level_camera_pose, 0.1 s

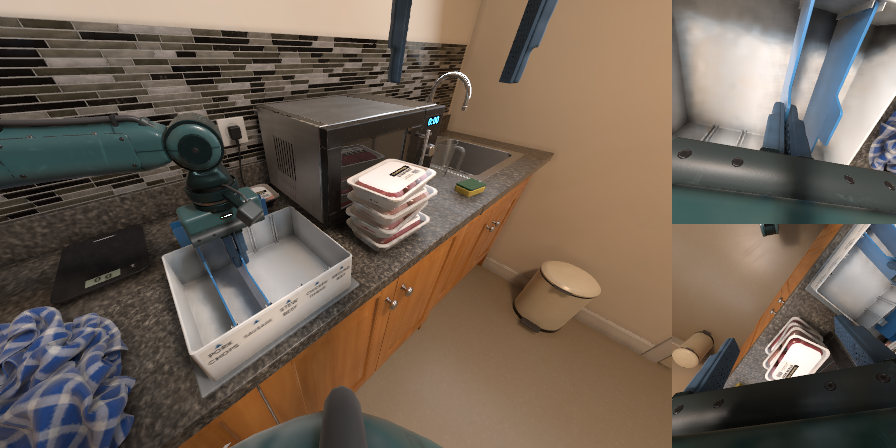R 122 9 282, 0 100 0, -100 0 2, 110. L -176 295 293, 1 100 0, -77 1 -64, 3. Base. Head 1 37. Camera 1324, 0 60 80, 100 0 0
R531502320500600500400500502110 L456574323501600500423501436003 B500500500 E500500

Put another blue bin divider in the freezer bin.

L456576323502600500423501436000 E500499
